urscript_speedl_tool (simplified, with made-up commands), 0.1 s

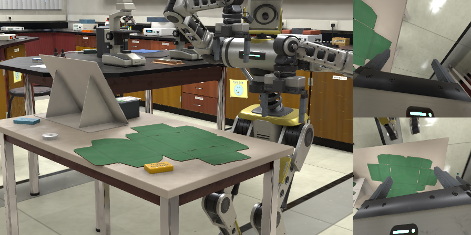R 193 162 1702, 0 100 0, 78 0 -62, 110. L 320 306 1413, 0 100 0, 78 0 -63, 110. Base. Camera 454, 0 22 98, 100 -1 0

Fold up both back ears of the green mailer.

right: speedl(in_tool([0.000, 0.000, 0.000, 0.00, 0.00, 0.00]), a=5)
right: rq_move(0)
left: speedl(in_tool([0.000, 0.000, 0.000, 0.00, 0.00, 0.00]), a=5)
left: rq_move(0)
set_base([0.047, 0.005, -0.52])
